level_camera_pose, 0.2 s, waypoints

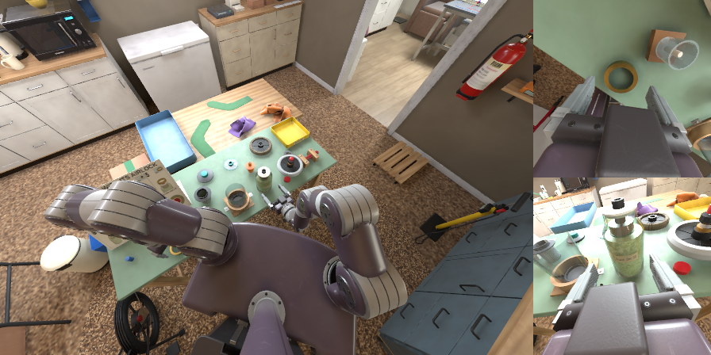R 29 835 400, -53 24 81, 83 0 55, 94. L -437 874 146, 0 100 0, 41 0 91, 94. Base. Camera 938, 0 86 50, 100 0 0
R507709350447524581583500555094 L391718286500600500541500591094 B500500500

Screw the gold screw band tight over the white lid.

R507709351446525580583499556094 L389721286500600500540500592094
